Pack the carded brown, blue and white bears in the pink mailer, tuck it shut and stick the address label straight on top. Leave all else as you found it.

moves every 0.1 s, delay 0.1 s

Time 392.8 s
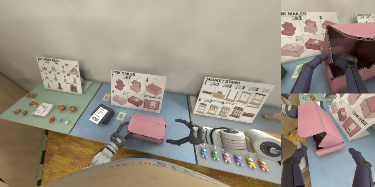C549 R545630295438569537553502585116t500433646i500566647e635569239 L483645310551517584586500449000t500508645i500495645e411606217

R490485508486485495500
R485484509485485496500 Li500527485
R476484510485486497500
R469484511484488498500
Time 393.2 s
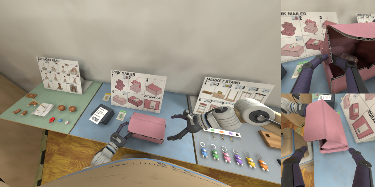C549 R541625298437577511536516592116t500433646i500566647e629570256 L483645310551517584586500449000t500508645i500495645e411606217

R462487510485489500500e459500556
R459491510488490501500e460493549
R457496510492492501500e462489542
R459501509495494500500e463492534
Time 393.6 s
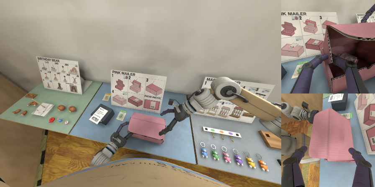C549 R527621303437577487522533592116t500433646i500566647e615570278 L483645310551517584586500448000t500508645i500495645e411606216

R461508509497496500500
R465513508
R476516505
R488518502
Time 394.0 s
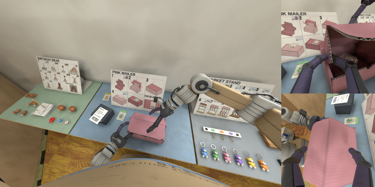C549 R512625306438576481517537591116t500433646i500566647e600569289 L483645309551517584586500448000t500508645i500495645e411606216

R496520500 Lt500476485i500526486
R499518499 Lt500482489i500520490
R500511499 Lt500494497i500507497
Lt500501500i500499500
